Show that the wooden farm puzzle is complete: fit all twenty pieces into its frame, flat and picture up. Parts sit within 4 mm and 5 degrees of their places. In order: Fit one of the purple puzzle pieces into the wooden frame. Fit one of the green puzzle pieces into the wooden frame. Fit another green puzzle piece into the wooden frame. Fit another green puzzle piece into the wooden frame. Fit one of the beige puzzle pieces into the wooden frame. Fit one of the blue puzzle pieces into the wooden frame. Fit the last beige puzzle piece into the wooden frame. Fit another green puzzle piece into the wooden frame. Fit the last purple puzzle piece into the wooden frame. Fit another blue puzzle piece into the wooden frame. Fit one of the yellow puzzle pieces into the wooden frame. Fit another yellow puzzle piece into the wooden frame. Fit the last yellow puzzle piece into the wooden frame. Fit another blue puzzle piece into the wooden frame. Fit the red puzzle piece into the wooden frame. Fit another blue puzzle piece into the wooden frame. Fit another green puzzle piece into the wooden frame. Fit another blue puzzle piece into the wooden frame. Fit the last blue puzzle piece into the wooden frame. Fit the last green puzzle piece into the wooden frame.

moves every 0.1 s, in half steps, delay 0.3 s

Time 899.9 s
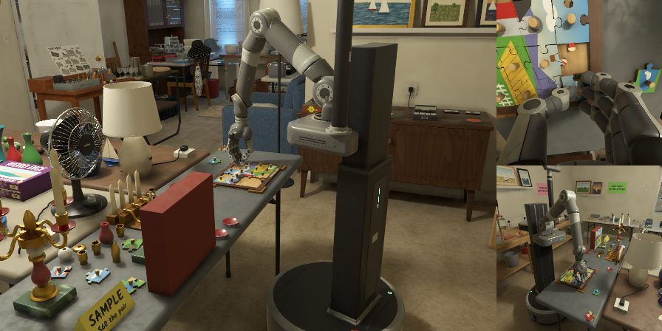C520 R489671746495600503414495550008t500484675i530512677m500515678r470512677e518515704

R500508500
R500504500
R500502500
hold
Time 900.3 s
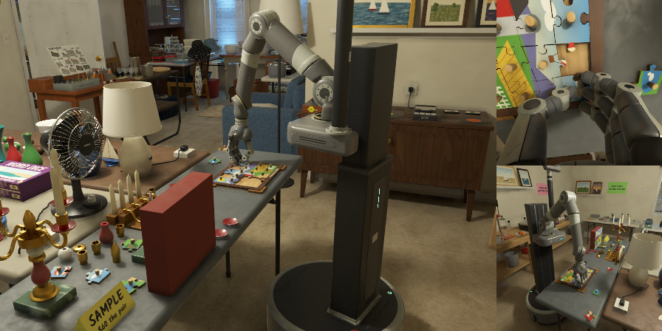C520 R489673746496600503414495550008t500484675i530512677m500515678r470512677e517517705

hold
Rt500501500
Rm500499500
Rt500499500i500501500m500501500r500501500
Rt500498500i500503500m500502500r500503500
Rt500496500i500504500m500504500r500504500
Rt500495500i500505500m500505500r500505500
Rt500493500i500507501m500506500r500507501
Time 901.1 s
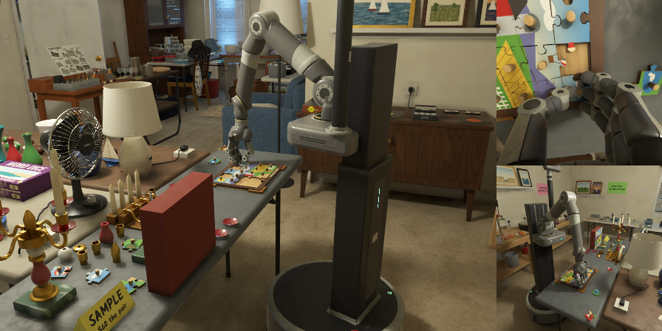C520 R489673746495600503414495550010t500483676i530513677m500516678r470513677e517517705

Rt500493500i500506501r500507501
Rt500493501i500505501
hold
Rt500496500
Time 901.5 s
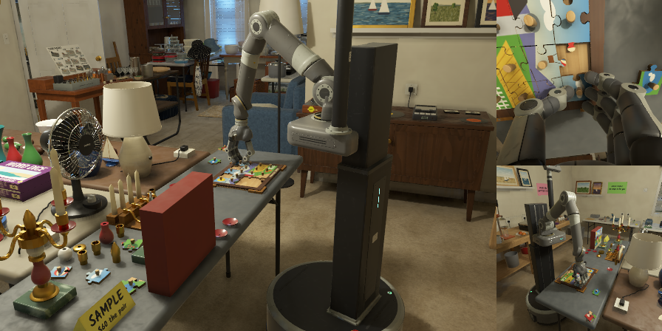C520 R489673746495600503414495550021t500477675i530519678m500522678r470519678e517517705

Rt500497500
hold
R500494500t500498501
R500486500t500499501
R498476509t500502500
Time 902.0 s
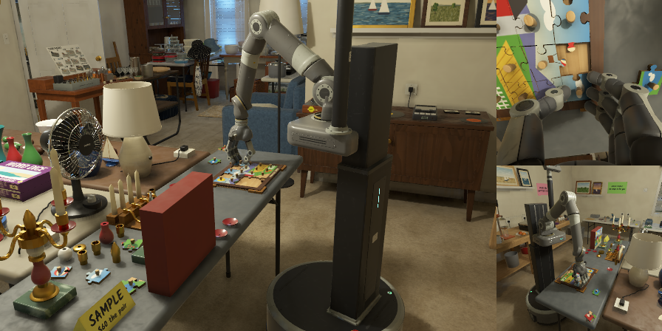C520 R489673746495600503414495550026t500473675i530522678m500523678r470522678e517517705

R495470520500502500500t500503500e501488487
R485470545500508500500t500503500
R475478571500512500500
R467488597500514500500
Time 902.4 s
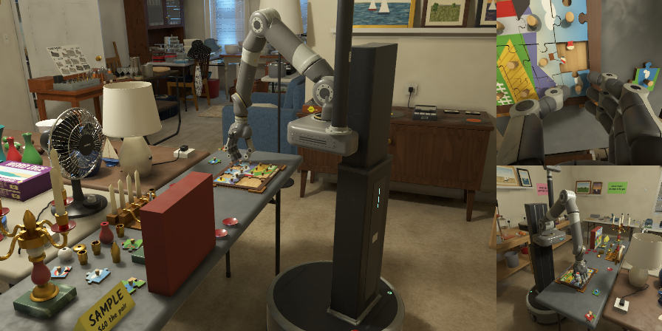C520 R488669748495600503414495551026t500473676i530522678m500523678r470522678e518514703

R462496617500518500500t500501500
R458500625500520500500
R458500625501520502500
R463500619502518501500
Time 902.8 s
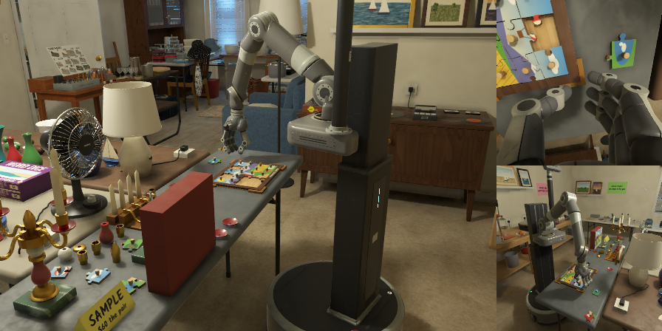C520 R481665768496600503421495560025t500475676i530522678m500523678r470522678e515522709

R465500610502518501500
R464502600502516501500
R468506591503514503500
R475508579503512503500
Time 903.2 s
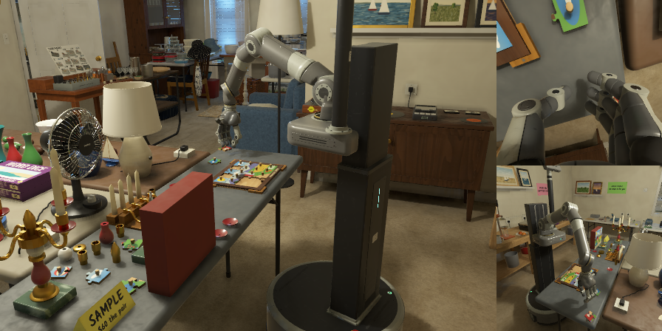C520 R472665795497600504430495572024t500475676i530522678m500523678r470522678e512540720

R483510560501510502500
R487512538501506502500
R492512519
R497508505
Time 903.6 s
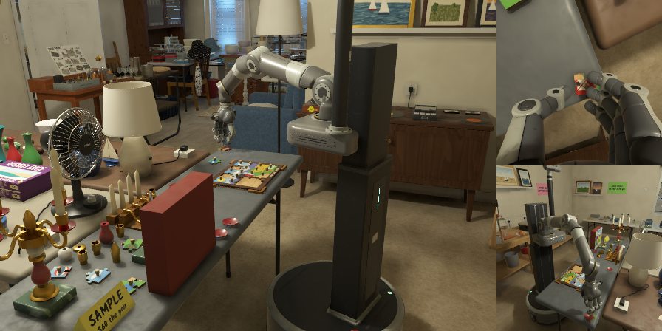C520 R467667812497600504437495578024t500475676i530522678m500523678r470522678e513559730

R500504500502500501500
hold
hold
hold
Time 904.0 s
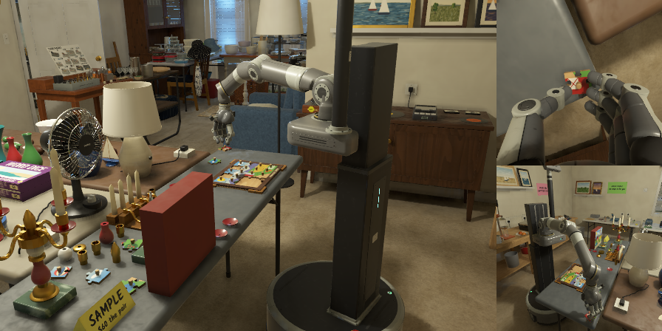C520 R466669814496600504438494579024t500475676i530522678m500523678r470522678e514563732

R498508501t500502500m500499500
R498518501t500504499i500498500m500497499r500499500
R500524500t500501500i500499500m500499500r500500501
R500520500t500503499i500498500m500497499r500498500
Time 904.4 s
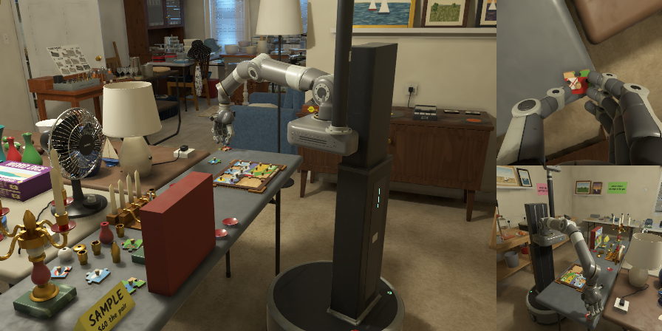C520 R466669814496600505438494578024t500475676i530522678m500523678r470522678e514564732

R500514500t500503500i500497500m500497500r500497500
R500508500t500504500i500495500m500495500r500494500
R500504500t500504500i500495500
Rt500504500i500495500m500495500r500495500
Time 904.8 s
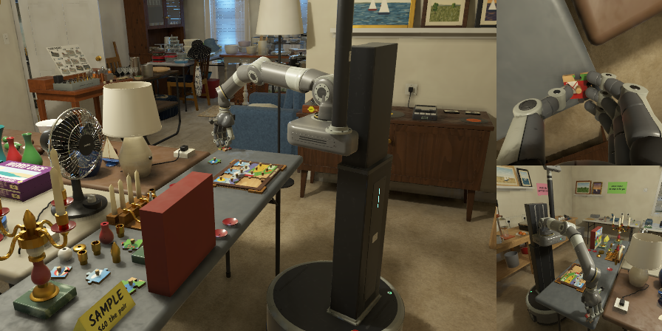C520 R466674814496600505438494578018t500478675i530520678m500520678r470521678e514567732

Rt500504500i500496500m500496500r500496500
Rt500502499i500499499m500499499r500498499
Rt500503499i500499499m500498499r500498499
Rt500503499i500499499m500497499r500498499
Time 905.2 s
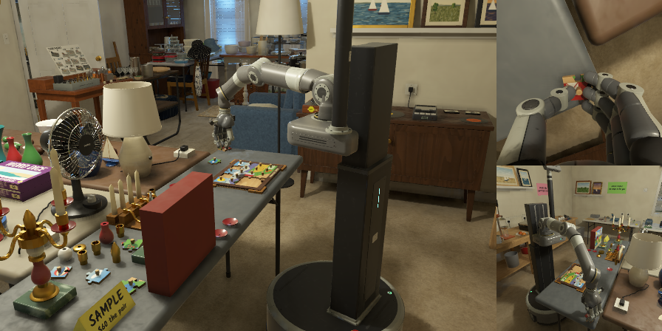C520 R466674814496600505438494578009t500482676i530514678m500515678r470515678e514567732

R500498500
R500492500i500499500
R500484500
R499472498
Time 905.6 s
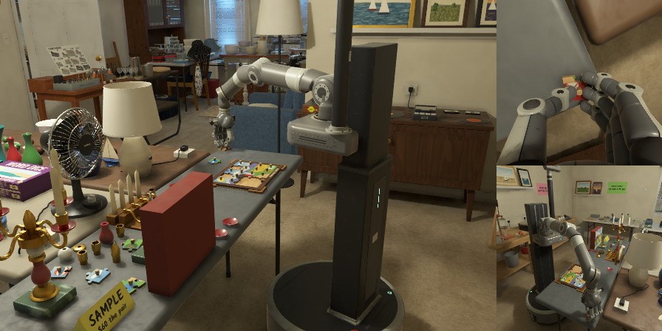C520 R466674814496600505438494578008t500484675i530513677m500515678r470513677e514567732

R502462493500496500500
R506458476500488500500
R511462454500478500500
R517476431499468498500e491412459
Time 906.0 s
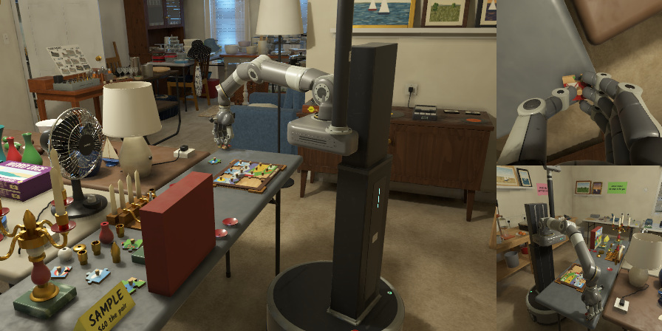C520 R466669814496600505437494578008t500484675i530513677m500515678r470512677e514562731

R525488415499460498500e497412455
R528496400499452498500
R531498389498446499500
R533498382498444499500
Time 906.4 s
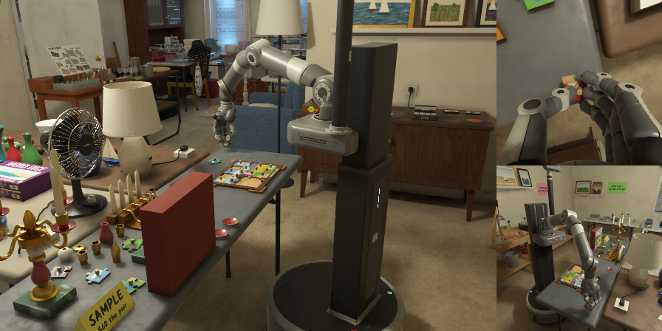C520 R469663800495600504421493561008t500484675i530513677m500515678r470512677e513542723

R533500382498444499500
R533500380498442499500
R533500380499442498500
R533500382499444498500
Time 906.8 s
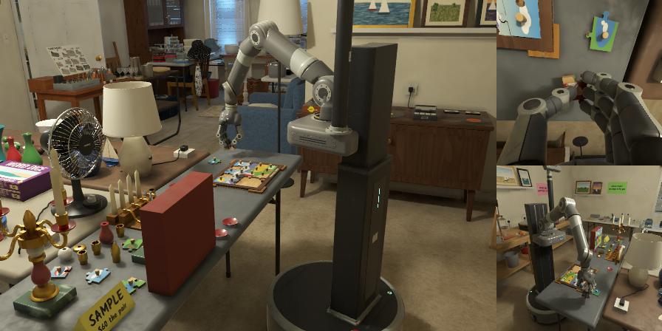C520 R476663774493600502403493522008t500484675i530513677m500515678r470512677e519523714

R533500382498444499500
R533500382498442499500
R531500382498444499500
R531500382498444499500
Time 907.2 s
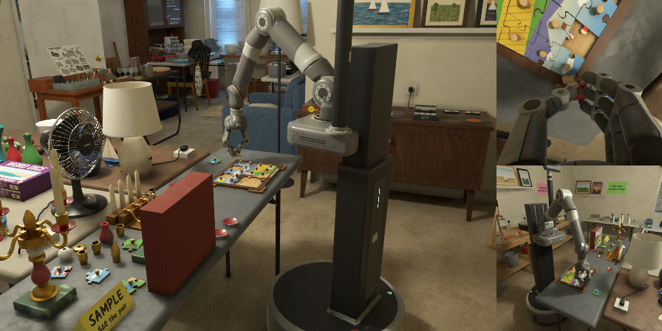C520 R484663747493600499403493477008t500484675i530513677m500515678r470512677e525511708

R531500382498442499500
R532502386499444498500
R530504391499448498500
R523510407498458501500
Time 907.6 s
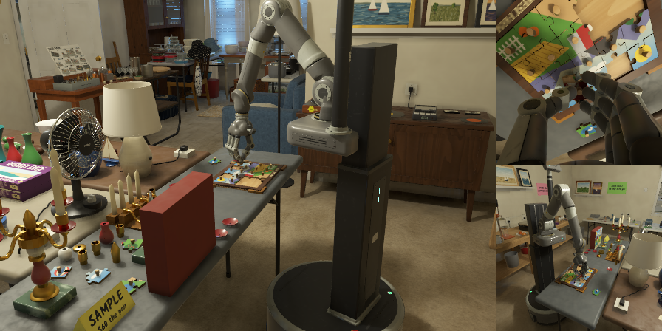C520 R491663720495600496422494437008t500484675i530513677m500515678r470512677e530504701

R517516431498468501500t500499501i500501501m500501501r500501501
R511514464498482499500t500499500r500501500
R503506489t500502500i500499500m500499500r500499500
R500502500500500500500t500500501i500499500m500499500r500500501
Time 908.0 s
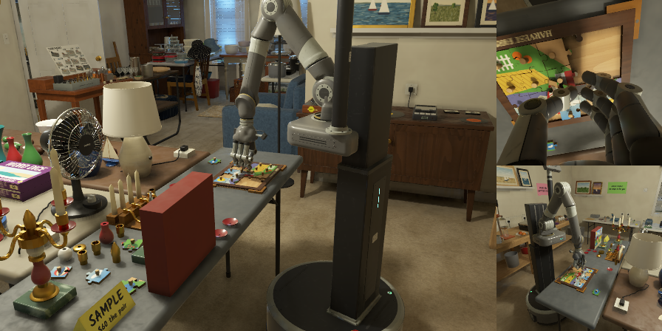C520 R497665700496600495447494415004t500485675i530513677m500513678r470513677e528502695

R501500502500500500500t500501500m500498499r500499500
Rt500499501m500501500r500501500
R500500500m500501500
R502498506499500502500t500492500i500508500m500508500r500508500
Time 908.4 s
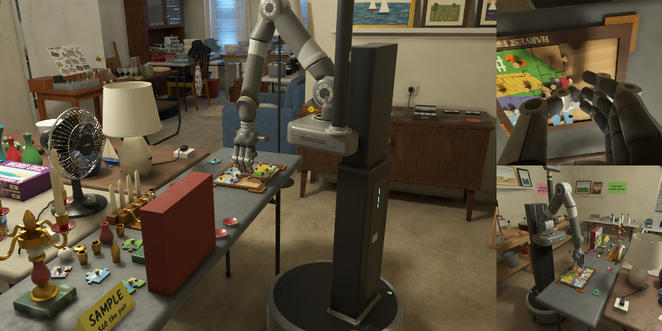C520 R497666699497600495450494414004t500485676i530513678m500513678r470513678e527502695

R503494518493502506500t500490500i500510500m500509500r500510500
R506492530488506509500m500508500
R508494537486506510500t500495500
R506494538485506512500e563512575
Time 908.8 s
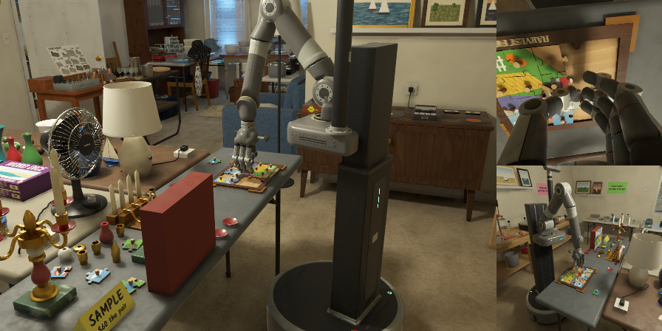C520 R497665700495600493449491414014t500480676i530518678m500518678r470518678e530502699

R506496538485508512500
R508496539485508512500
R508500546483508515500e580528576
R509504549480508518500e582538578
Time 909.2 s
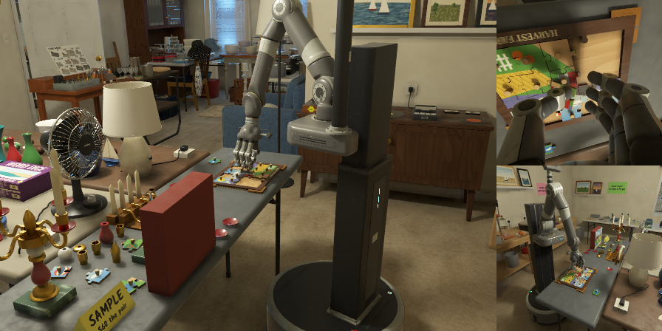C520 R498664708486597482446478419023t500475676i530523678m500522678r470523678e543504715

R507508544484508517500e573538566
R504510530488506511500e551532545
R502508514493504506500e529522525
Re513508511
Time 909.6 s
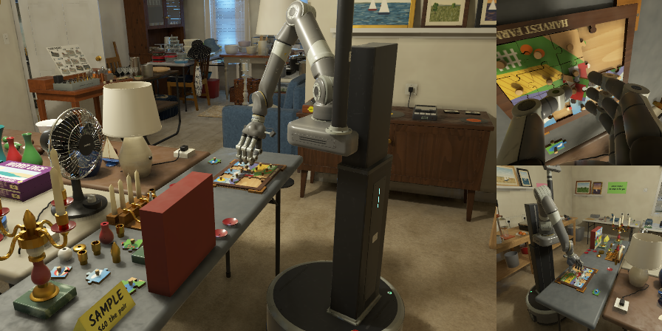C520 R500664718474592472445462426023t500475676i530523678m500522678r470523678e559511730

hold
R502500499
hold
hold
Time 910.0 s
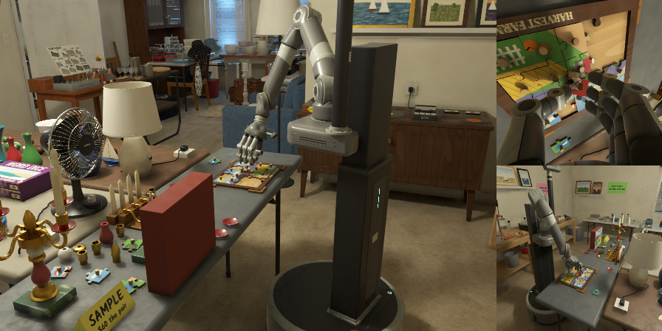C520 R500665720471591469445458428023t500475676i530523678m500522678r470523678e563514733

R495504497t500502500i500498500m500498500r500498500
R490510494t500503499i500499500m500499500r500499500
R490516492t500503500i500497500m500497500r500497500
R492516494i500499500m500499500r500499500
R497512495t500503500i500499500m500499500r500499500
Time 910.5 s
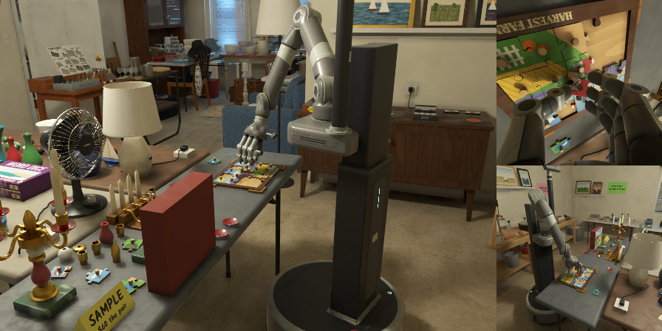C520 R499666719471591469445458428021t500476676i530522678m500521678r470522678e562515734

R498508499t500504500i500496500m500495500r500496500
Rt500505500
Ri500496500r500496500
Rt500504500i500495500m500496500r500496500
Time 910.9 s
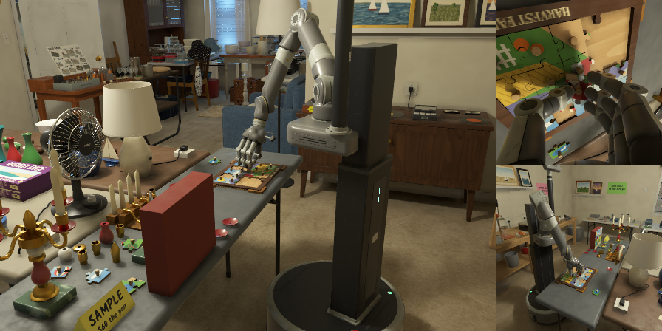C520 R498669718471591469445458428016t500480676i530520678m500519678r470520678e560517735

Rt500500501i500501500m500499500r500501500
Rt500502499i500499500r500499500
R499500498t500503499m500498499
Rt500504498i500498499m500497499r500498499
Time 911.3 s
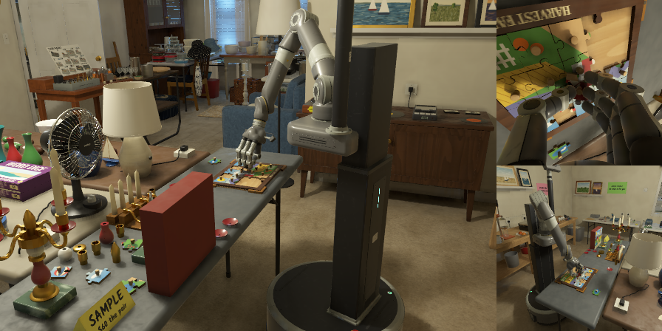C520 R498669718471591469445458428009t500483676i530515678m500516678r470516678e560518735

R500494500
R500486500500498500500r500499500
R501476496502496499500
R499468488505494497500
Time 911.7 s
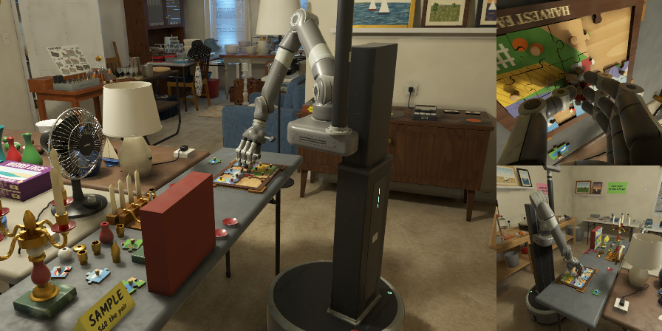C520 R498669718471591469445458428008t500484675i530515677m500516678r470515677e560517735

R496470470512484489500
R495480456518476483500
R494492454521476484500e424462423
R497500457521476486500e434474430
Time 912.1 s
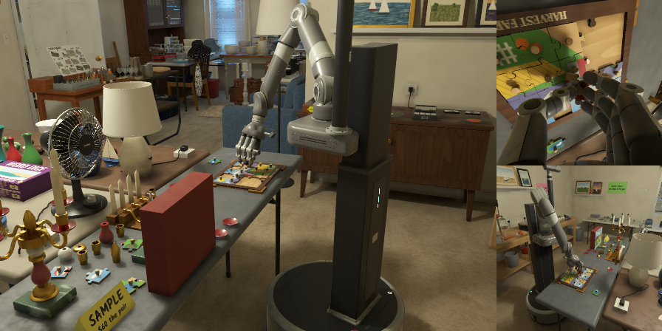C520 R498663715477593472449464422008t500484675i530514677m500516678r470515678e556509727

R500502461519478487500e434480428
R496506460519478487500e433484424
R496512462520480489500e433492424
R499518465520480491500e433500424
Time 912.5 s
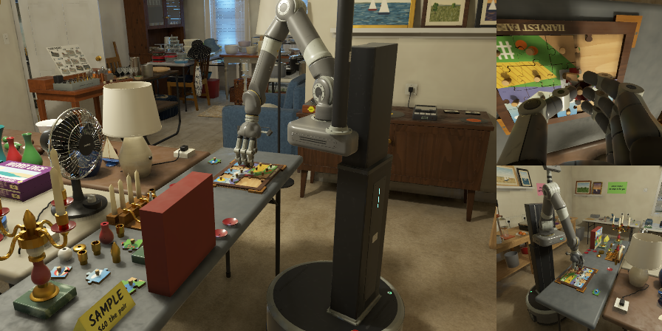C520 R497662705491598484461481410008t500484675i530514677m500516678r470515678e541503711

R499520473514486492500e443506438
R498524484507492496500e456514464
R499524496504496499500e469516485
R500516500
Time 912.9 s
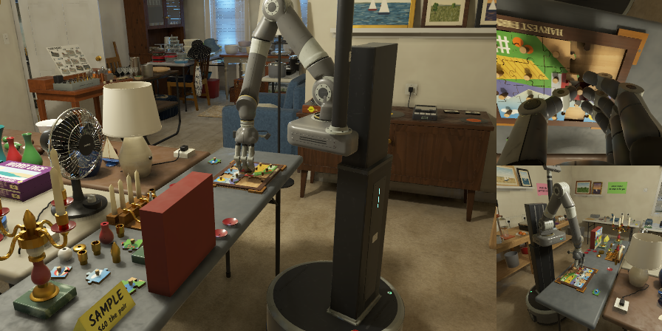C520 R497666698499600496473496404008t500484675i530514677m500516678r470515678e527503696

R500508500
hold
hold
hold
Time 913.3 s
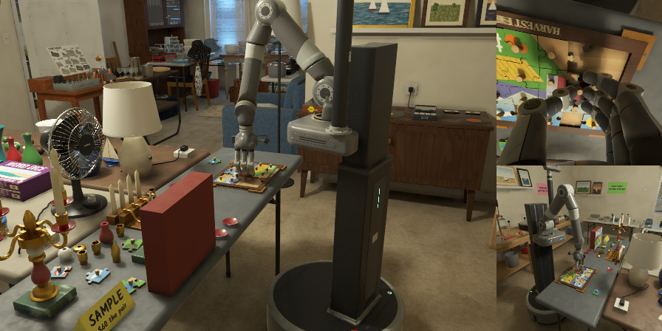C520 R497670698500600498475498403008t500484675i530514677m500516678r470515678e523505695

R502500499498500501500
R502500499496500501500
R501502502496500499500
R501504502
R500506500
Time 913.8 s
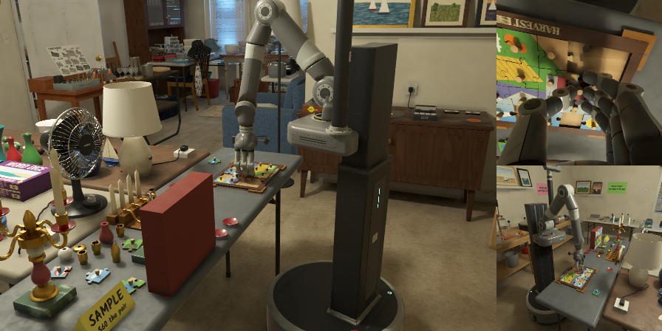C520 R497670698500600497475497403008t500484675i530514677m500516678r470515678e524506696

R502508499
R502508499
R500508500t500502500m500496499
R500508500
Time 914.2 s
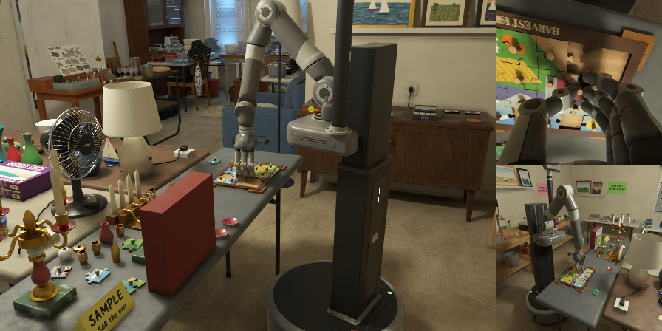C520 R497671698500600495475495403008t500484675i530514677m500516678r470515678e523507698

R500510500
hold
hold
R502506499
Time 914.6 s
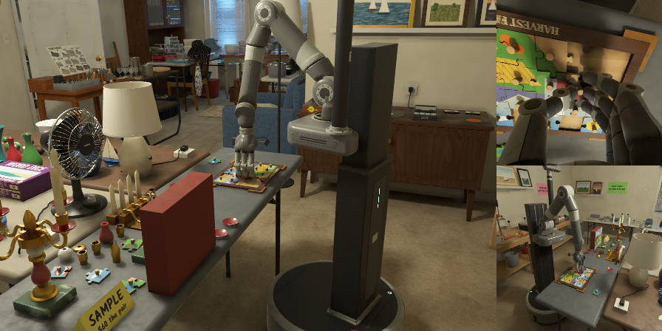C520 R497672698500600496475496403008t500486675i530514677m500517679r470515678e522507698

R502500499
R502496499t500499501m500493498
R500492500
R500490500
